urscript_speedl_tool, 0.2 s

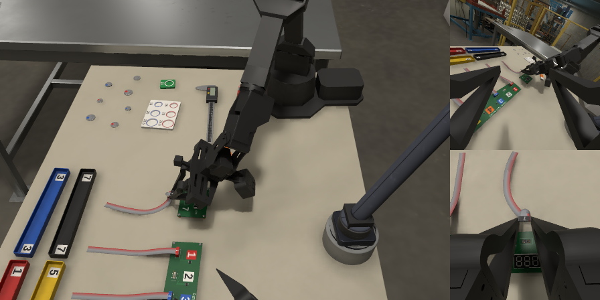R -110 697 538, -61 79 4, 6 -1 100, 16. L -37 527 241, -41 12 90, 82 -38 43, 66. Camera 731, -1 72 69, 100 1 0

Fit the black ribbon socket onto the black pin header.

speedl(in_tool([-0.021, -0.001, -0.022, 0.03, 0.00, -0.05]), a=5) # right
rq_move(232) # right
speedl(in_tool([0.000, 0.000, 0.000, 0.00, 0.00, 0.00]), a=5) # left
rq_move(0) # left
